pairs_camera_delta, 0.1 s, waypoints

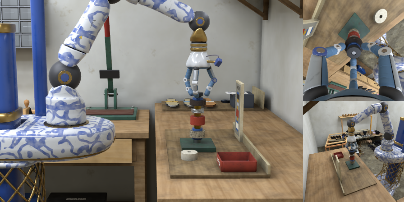R 167 -29 1666, 0 99 17, -97 4 -22, 46, tips 0 -31 146, 27 15 146, -27 15 147. Base. Camera 457, 0 -99 -16

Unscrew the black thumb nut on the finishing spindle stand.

position x=-1 y=-1 z=-1 rotation rx=+0.0 ry=-0.2 rz=+0.0 grip=-10 thumb thumb_x=+0 thumb_y=+7 thumb_z=+0 index index_x=-6 index_y=-4 index_z=+0 middle middle_x=+7 middle_y=-4 middle_z=+0 | base forward=+0 left=+0 turn_left=+0.0
